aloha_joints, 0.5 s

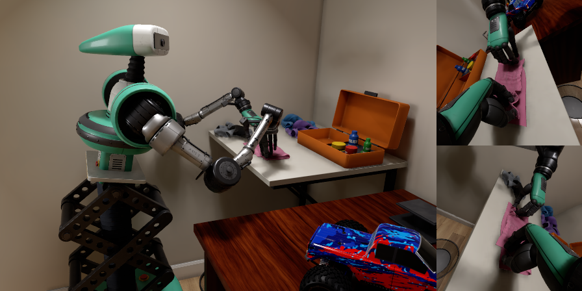R joints 56 25 -32 95 64 -85 -36, 562 -68 20, 12 -1 -99, 27 96 2, 14, tips 15 32 124, 21 61 126, 4 61 126, -13 61 122, -29 63 111. L joints 57 21 -24 88 61 -91 -36, 582 98 23, 2 -1 -100, -37 93 -1, 14, tips 15 -33 124, 21 -62 126, 4 -61 125, -13 -61 122, -29 -66 111. Torso joints 189. Base. Camera -102 -1298 498, 33 89 -31, 94 -35 1
[0.988, 0.360, -0.424, 1.533, 1.068, -1.590, -0.627, 0.14, 0.015, -0.033, 0.124, 0.021, -0.062, 0.126, 0.004, -0.061, 0.125, -0.013, -0.061, 0.122, -0.029, -0.066, 0.111, 0.982, 0.428, -0.557, 1.660, 1.112, -1.491, -0.620, 0.14, 0.015, 0.032, 0.124, 0.021, 0.061, 0.126, 0.004, 0.061, 0.126, -0.013, 0.061, 0.122, -0.029, 0.063, 0.111, 0.189, 0.000, 0.000, 0.000]

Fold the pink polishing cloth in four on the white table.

[0.989, 0.360, -0.426, 1.532, 1.069, -1.593, -0.627, 0.29, 0.015, -0.025, 0.124, 0.021, -0.068, 0.125, 0.004, -0.068, 0.125, -0.012, -0.069, 0.122, -0.028, -0.070, 0.109, 0.981, 0.430, -0.555, 1.663, 1.113, -1.492, -0.620, 0.29, 0.015, 0.026, 0.124, 0.021, 0.068, 0.125, 0.004, 0.068, 0.125, -0.012, 0.069, 0.122, -0.028, 0.071, 0.109, 0.189, 0.000, 0.000, 0.000]
